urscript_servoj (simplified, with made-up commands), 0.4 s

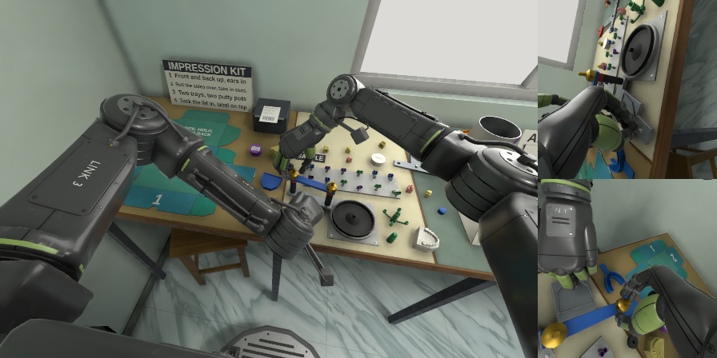R joints 79 11 -81 58 113 -79 -75, 511 18 97, 0 0 -100, -45 89 0, 26, tips 15 26 124, 24 68 126, 6 67 125, -10 40 66, -21 39 60. L joints 86 13 -117 119 28 -81 75, 405 -3 27, 28 32 -90, -77 64 -2, 0, tips 11 -39 122, 22 -43 120, 7 -52 124, -10 -41 61, -22 -40 55. Torso joints 446. Base. Camera 98 13 560, 63 11 -77, 17 -98 0
right: servoj([1.3828, 0.1997, -1.4190, 1.0038, 1.9767, -1.3744, -1.3142])
right: rq_move(185)
right: set_thumb([0.015, 0.026, 0.124])
right: set_index([0.024, 0.068, 0.126])
right: set_middle([0.006, 0.067, 0.125])
right: set_ring([-0.010, 0.040, 0.066])
right: set_little([-0.021, 0.039, 0.060])
left: servoj([1.4985, 0.2240, -2.0370, 2.0711, 0.4812, -1.4151, 1.3041])
left: rq_move(255)
left: set_thumb([0.011, -0.039, 0.122])
left: set_index([0.022, -0.043, 0.120])
left: set_middle([0.007, -0.052, 0.124])
left: set_ring([-0.010, -0.041, 0.061])
left: set_little([-0.022, -0.040, 0.055])
set_torso([0.446])
set_base([0.000, 0.000, 0.0000])

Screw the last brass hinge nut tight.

right: servoj([1.3808, 0.2242, -1.4259, 1.0525, 1.9547, -1.3283, -1.2484])
right: rq_move(208)
right: set_thumb([0.015, 0.030, 0.124])
right: set_index([0.024, 0.063, 0.126])
right: set_middle([0.006, 0.062, 0.125])
right: set_ring([-0.010, 0.041, 0.066])
right: set_little([-0.021, 0.039, 0.059])
left: servoj([1.4828, 0.2247, -2.0567, 2.0633, 0.4688, -1.4084, 1.3081])
left: set_thumb([0.013, -0.042, 0.122])
left: set_index([0.026, -0.054, 0.126])
left: set_middle([0.006, -0.051, 0.124])
left: set_ring([-0.010, -0.041, 0.060])
left: set_little([-0.021, -0.040, 0.054])
set_base([0.000, 0.000, 0.0004])
